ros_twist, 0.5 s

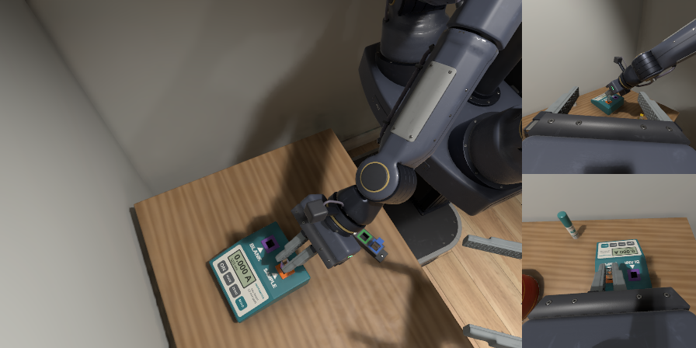R 542 178 911, 70 6 -71, 9 -100 0, 11. L 354 335 1052, 76 -64 -7, -64 -76 -9, 110. Camera 641 312 1539, -18 -43 -88, -91 40 -1

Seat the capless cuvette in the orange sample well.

right_twist: {linear: {x: 0.003, y: -0.001, z: -0.007}, angular: {x: 0.00, y: 0.00, z: 0.00}}
right_gripper: {position: 0.000}
left_twist: {linear: {x: 0.000, y: 0.000, z: 0.000}, angular: {x: 0.00, y: 0.00, z: 0.00}}
left_gripper: {position: 0.110}
